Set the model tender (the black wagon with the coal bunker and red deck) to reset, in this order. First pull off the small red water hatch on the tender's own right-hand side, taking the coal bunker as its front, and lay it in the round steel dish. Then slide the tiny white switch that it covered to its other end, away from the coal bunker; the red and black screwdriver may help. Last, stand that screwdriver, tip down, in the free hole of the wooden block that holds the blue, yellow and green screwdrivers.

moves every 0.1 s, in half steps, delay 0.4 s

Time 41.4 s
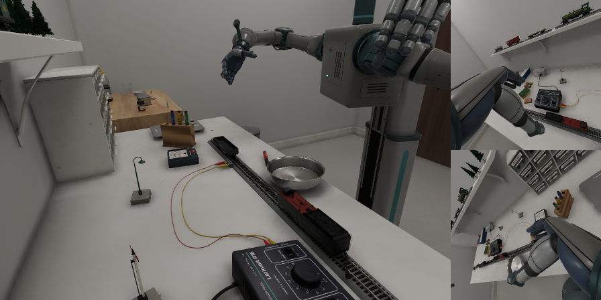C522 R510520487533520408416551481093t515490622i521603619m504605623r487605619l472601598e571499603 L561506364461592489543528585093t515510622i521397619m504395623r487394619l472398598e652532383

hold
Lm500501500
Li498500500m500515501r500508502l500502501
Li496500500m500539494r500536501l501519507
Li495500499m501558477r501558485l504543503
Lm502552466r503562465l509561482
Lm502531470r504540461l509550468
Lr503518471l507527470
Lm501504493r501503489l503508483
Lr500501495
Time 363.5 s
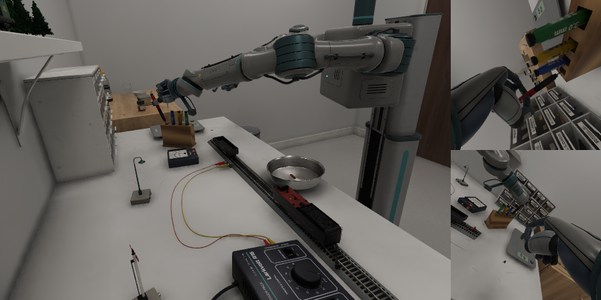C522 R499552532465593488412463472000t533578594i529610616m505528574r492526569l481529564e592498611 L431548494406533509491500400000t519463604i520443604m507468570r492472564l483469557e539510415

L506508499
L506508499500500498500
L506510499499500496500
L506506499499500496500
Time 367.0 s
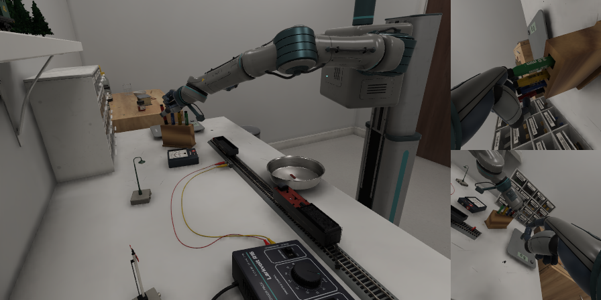C522 R499552532465593488412463472000t533578594i529610616m505528574r492526569l481529564e592498611 L437559494412547508491500400000t518463604i519442604m507468570r492472564l483469557e539506415

Lt500503499i499496500m500499511r500499505l500499509
Lm500498511r500499504l500500505
Li500500499m499497508r500498506l500499508
Lt500499500i500501500m500499503r500498505
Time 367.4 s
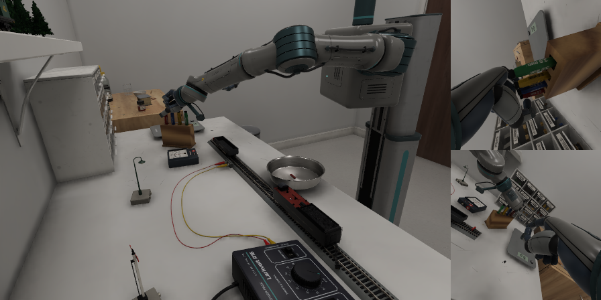C522 R499552532465593488412463472000t533578594i529610616m505528574r492526569l481529564e592498611 L437559494412547508491500400003t517469604i518436605m507468573r492472567l482469558e539506416

Lm500499503
Lm500499503r500499503
L500494498l500499502
L498480498r500500502l500499502
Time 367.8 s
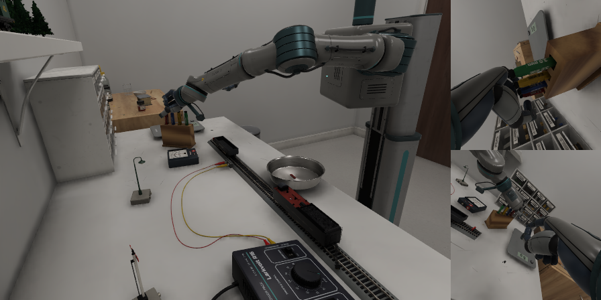C522 R499552532465593488412463472000t533578594i529610616m505528574r492526569l481529564e592498611 L437559494412547508491500400006t518470604i518434605m506465584r492469574l482469567e539506416

L498462500
L502444500
L511432494l501500501
L528432483
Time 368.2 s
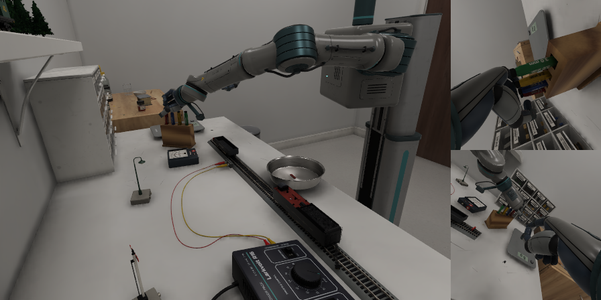C522 R499552532465593488412463472000t533578594i529610616m505528574r492526569l481529564e592498611 L437557494412547508491500400005t518469604i518435605m506464587r492468577l482468569e539504416

L541438477
L546446474
L547452476
L541458479
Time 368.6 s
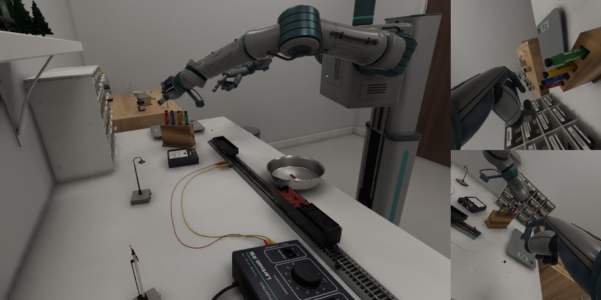C522 R499552532465593488412463472000t533578594i529610616m505528574r492526569l481529564e592498611 L440543492412547508491500400005t518469604i518435605m506464587r492469578l482468570e542493413

L533466482
L524474488
L517484491
L508492497500500500500
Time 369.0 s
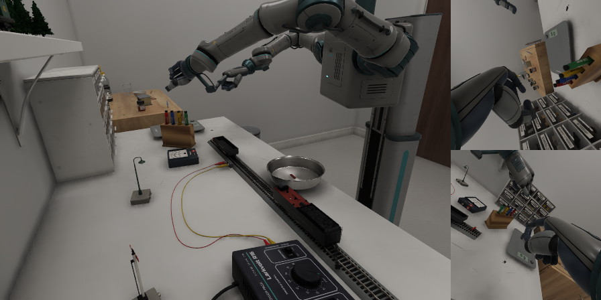C522 R499552532465593488412463472000t533578594i529610616m505528574r492526569l481529564e592498611 L450533487412547508491500400005t518469604i518435605m506464587r492469578l482468570e550481407

hold
hold
hold
hold
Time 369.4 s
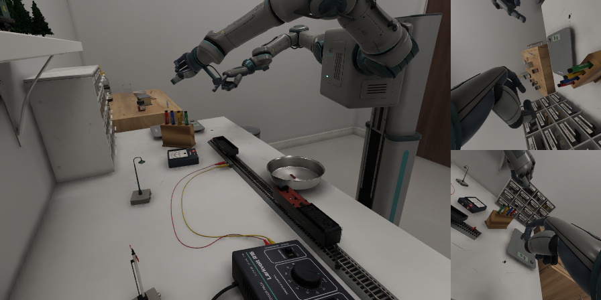C522 R499552532465593488412463472000t533578594i529610616m505528574r492526569l481529564e592498611 L454528485412547508491500400005t518469604i518435605m506464587r492469578l482468570e554477404

hold
hold
hold
hold
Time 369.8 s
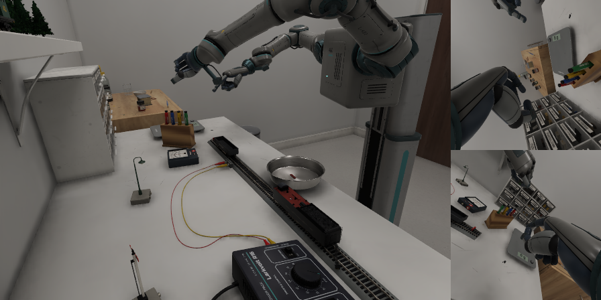C522 R499552532465593488412463472000t533578594i529610616m505528574r492526569l481529564e592498611 L454528485412547508491500400005t518469604i518435605m506464587r492469578l482468570e554477404

hold
hold
hold
hold
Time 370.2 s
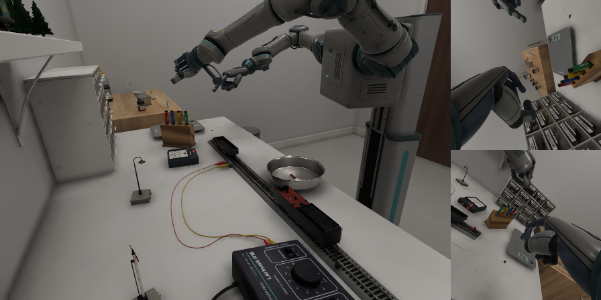C522 R499552532465593488412463472000t533578594i529610616m505528574r492526569l481529564e592498611 L454529485412547508491500400005t518469604i518435605m506464587r492469578l482468570e554477404

done
